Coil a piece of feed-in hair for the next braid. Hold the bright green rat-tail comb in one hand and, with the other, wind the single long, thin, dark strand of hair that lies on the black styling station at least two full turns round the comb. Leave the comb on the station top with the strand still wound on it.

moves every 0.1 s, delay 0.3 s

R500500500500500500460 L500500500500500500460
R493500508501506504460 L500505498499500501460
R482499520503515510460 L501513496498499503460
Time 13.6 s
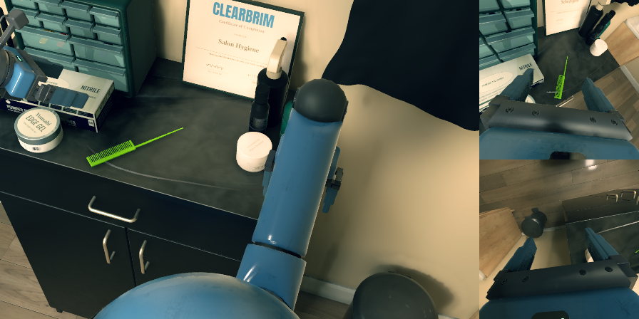C551 R542702392500600500404500527094e520668319 L438688440564564542560491421094e401675339

R475498527504521514500 L502520495498499505500
R473496529503522516460 L502523494497499506500
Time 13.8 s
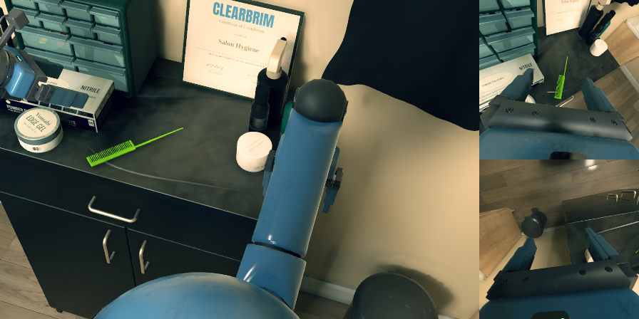C551 R541702393498600501405497530094e520668320 L438689439564565541560491421094e401675339

R472494527501522517473 L502523493497499506470
R473491526500522518500 L502524493497499507500
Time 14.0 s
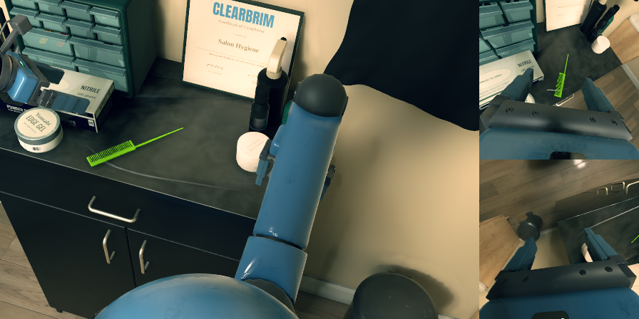C551 R535701399488599505411487545077e521666322 L438693438561568541561492422081e401676338

R473489524499522518500 L502523492497499507500
R474488522497522518500 L501521492497499506500
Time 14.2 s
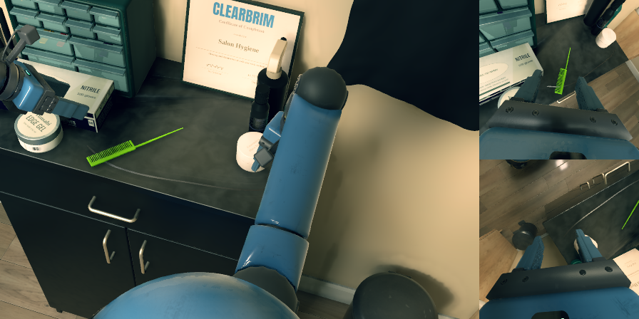C551 R529700405477597508423476559050e521663326 L439699437558572540562493422052e402676336

R475486521495521518500 L500520492498500506500
R475484521494521519500 L500518492498500506500
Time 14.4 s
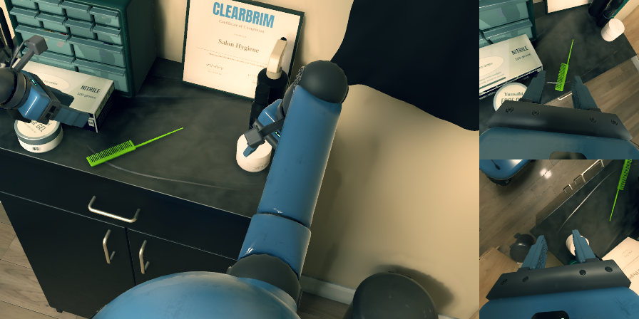C551 R523698410466593512437468571050e522660328 L439704435553575538563494423051e403677335

R476483519493520519500 L500517493498500505500
R478482518492519519500 L499516493498500505500
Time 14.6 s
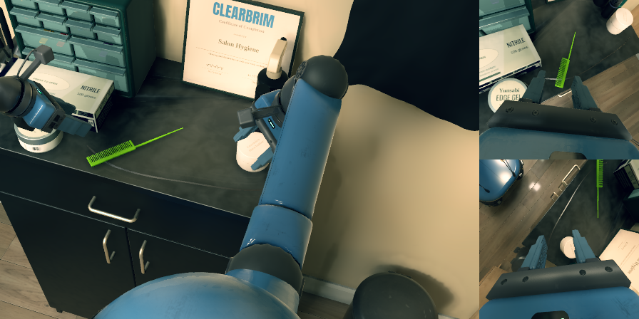C551 R518695415455588515454463581050e522658331 L439708434550578537564496423051e404678334

R479481517490518519500 L499515493499500505500
R480480517489518518500 L500515493499500505500
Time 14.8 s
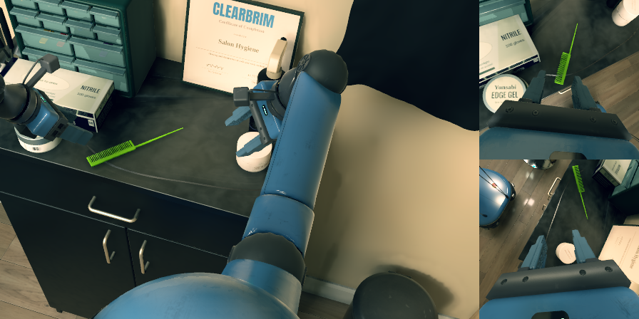C551 R512692420446582518473463589050e523656333 L439712432547581536564497423051e404678333

R486484512492513513500 L500511494499500504500
R494493505497505506500
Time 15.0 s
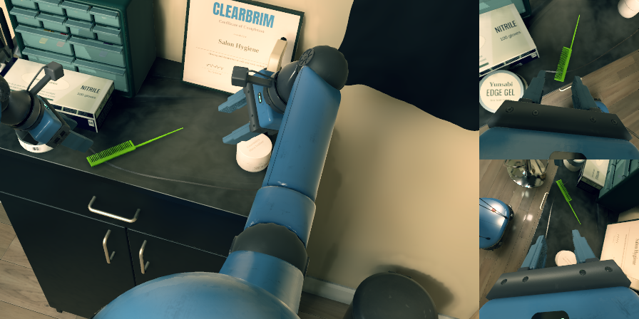C551 R508688423437575520491468594050e523653335 L439716431543583535564499423051e405679332

R499498501500501502500
hold
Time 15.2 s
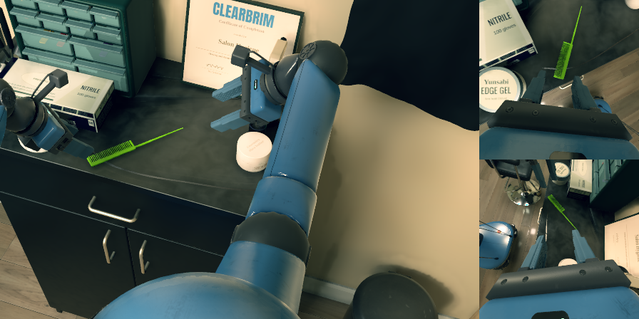C551 R504684426431569522505474596050e523651337 L439719429541585534564500423051e405679331

R501500499
L503506502
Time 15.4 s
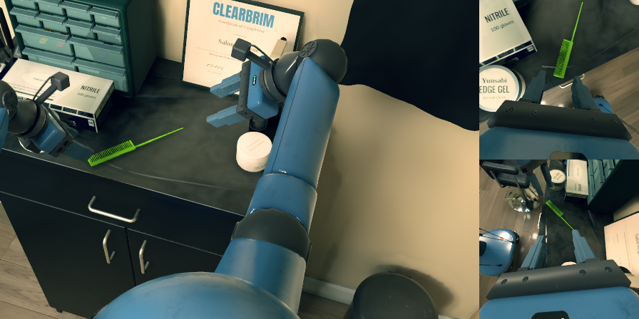C551 R504683427430568522506474597050e524651337 L439719429540585534564500423051e405679331

L508517505
L510521506
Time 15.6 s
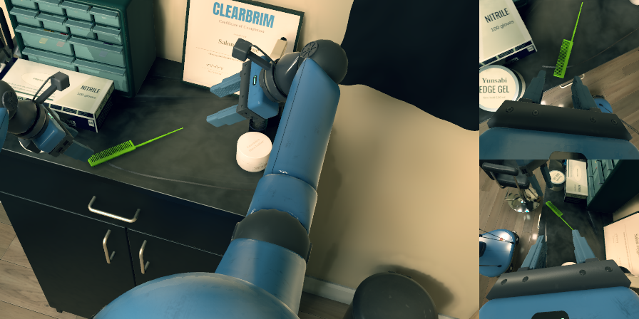C551 R504684427430568523506474596050e524651337 L439719429540585534564500423051e405679331

L509519506500501500500
L507515506
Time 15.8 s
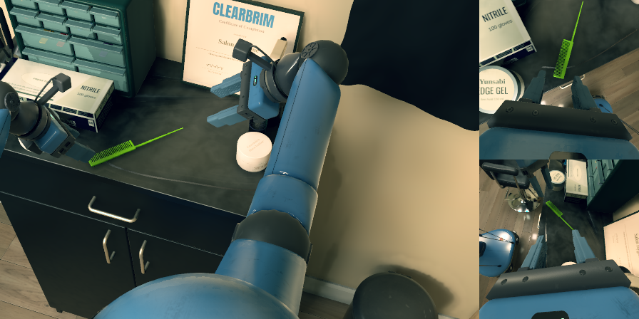C551 R504683427430568523506474596050e524651337 L441722430540585534564500423051e406679332

L505511504
L504509502
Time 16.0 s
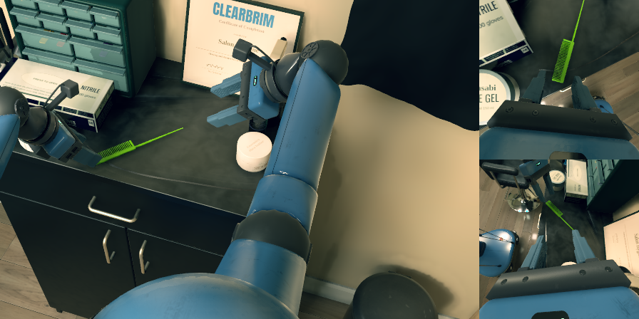C551 R504684427430568523506474596050e524651337 L443727432541585534563500423051e407678333

L503507502
L502504501
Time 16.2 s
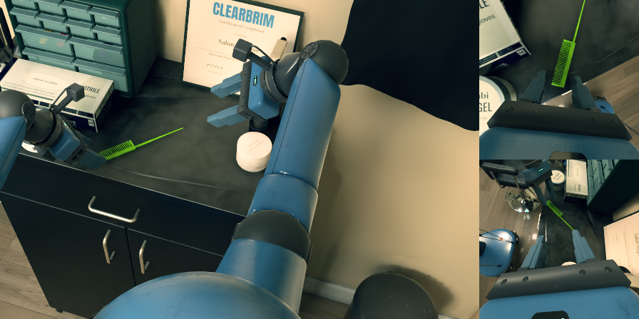C551 R504684427430568523506474596050e524651337 L444730433541585533563500423051e407677334

hold
hold
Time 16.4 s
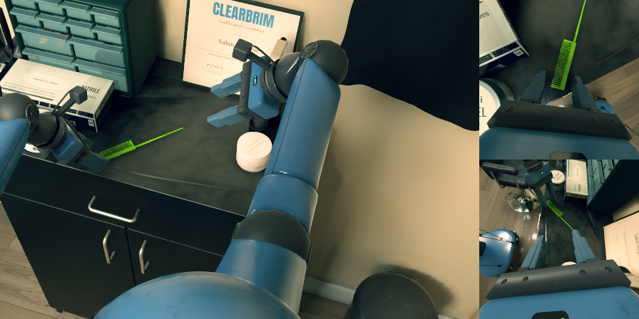C551 R504684427430568523506474596050e524651337 L445732433541585534563500423051e407677335

L500500500
L500501500
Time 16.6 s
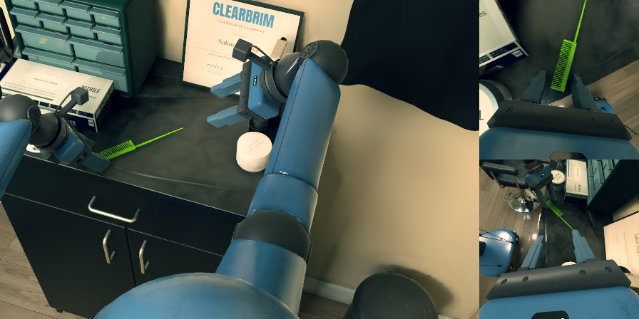C551 R504684427430568523506474596050e524651337 L445732433541585534563500423051e407677335

L500502500
hold
hold
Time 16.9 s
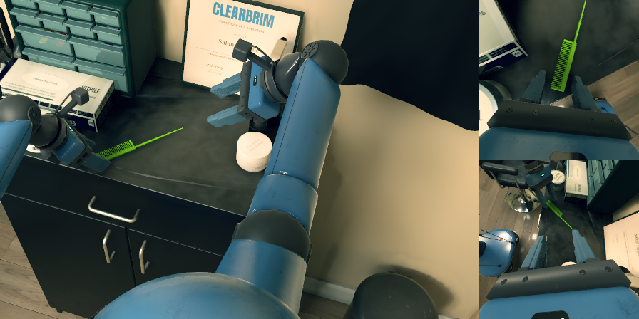C551 R504684427430568523506474596050e524651337 L445732433541585534563500423051e407677335

hold
L500501500500500500460
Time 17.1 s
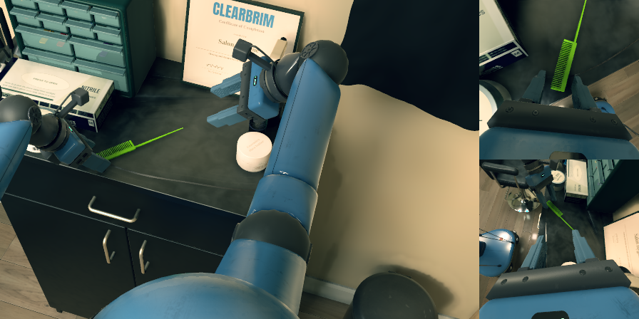C551 R504683427430568523506474596050e524651337 L445732433541585534563500423051e407677335

L500501500500500500460
L500501500500500500460
L500501500500500500460
L500501500500500500470
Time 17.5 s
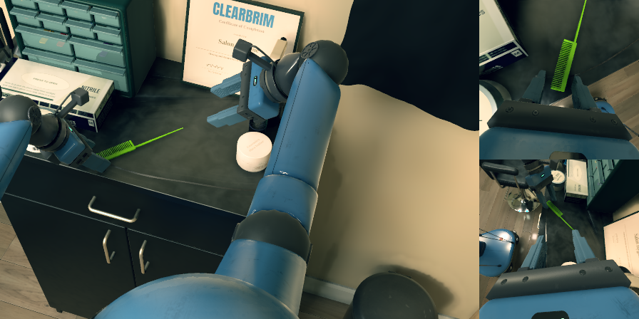C551 R504684427430568523506474596050e524651337 L445732433541585534563500423050e407677335

hold
hold
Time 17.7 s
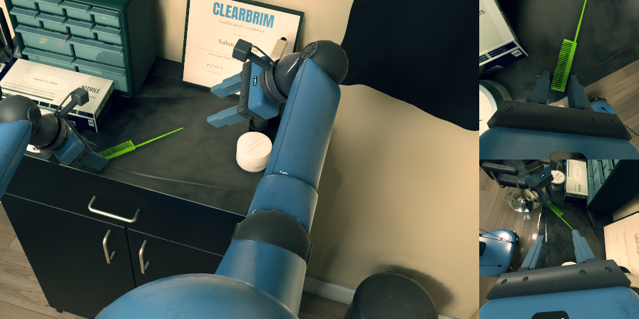C551 R504683427430568523506474596050e524651337 L445732433541585534563500423026e407677335

hold
hold
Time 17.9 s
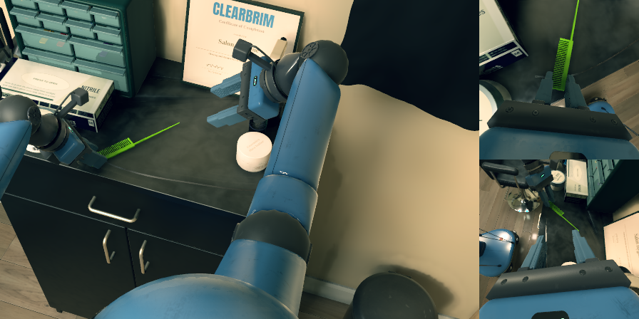C551 R504684427430568523506474596050e524651337 L445732433541585534563500423026e407677335

hold
L501487500
L502471499500501500500
L506457499501503501500
L510450499502506501500
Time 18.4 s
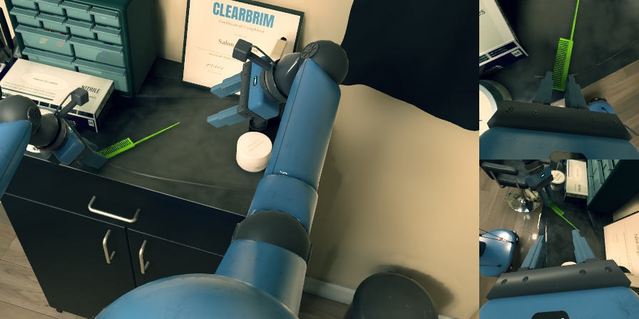C551 R504684427430568523506474596050e524651337 L445732433541585533563500423026e407677335

L519447499504512501500
L527449498506518501500
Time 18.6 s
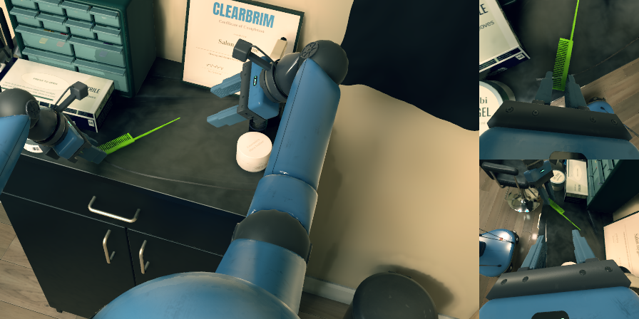C551 R504684427430568522506474596050e524651337 L446724433541585533562500422026e408677335

L534457498507522502500
L539468498508524503500
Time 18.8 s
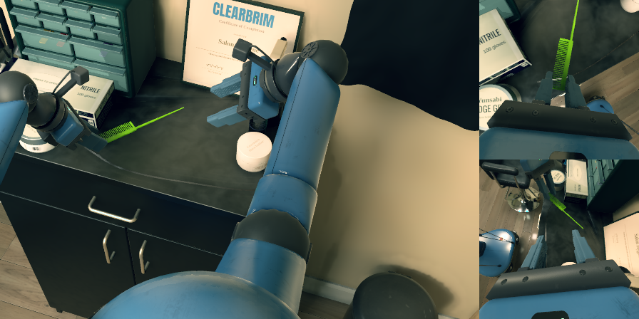C551 R504684427430568523506474596050e524651337 L449712433542584533558503418026e409676337

L540479497508524503500
L538486496508524502500
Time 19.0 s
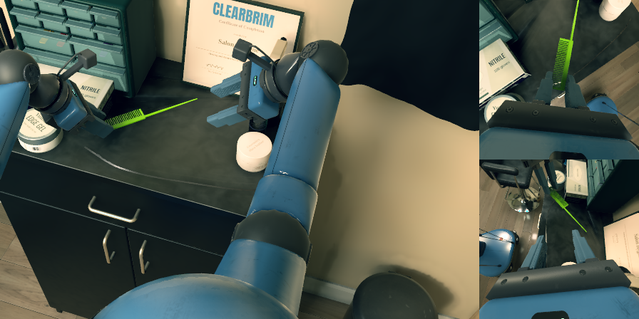C551 R504683427430568523506474596050e524651337 L455702432546583531545508411026e412674341

L536491496508523502500
L531495497507520502500
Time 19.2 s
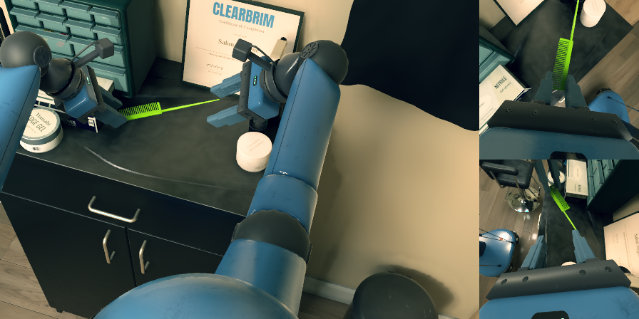C551 R504684427430568523506474596050e524651337 L464696432549583527527515405026e415671344

L518498498504512501500
L506499499
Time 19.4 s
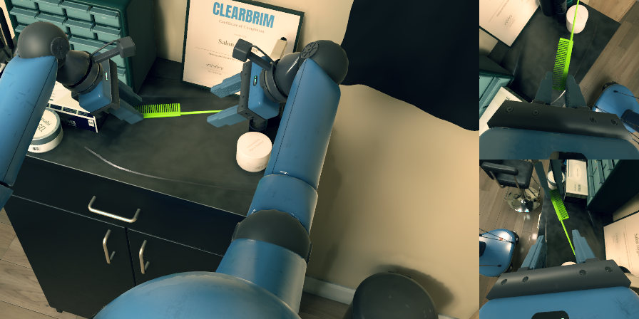C551 R504684427430568523506474596050e524651337 L472693431552582523509521403026e418669346

hold
hold
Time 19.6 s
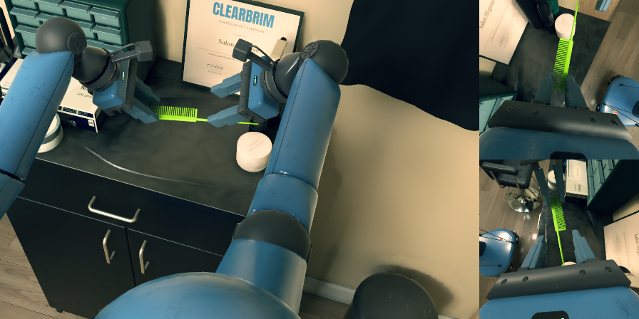C551 R504684427430568523506474596050e524651337 L479692431554582519495526403026e420667348

hold
hold
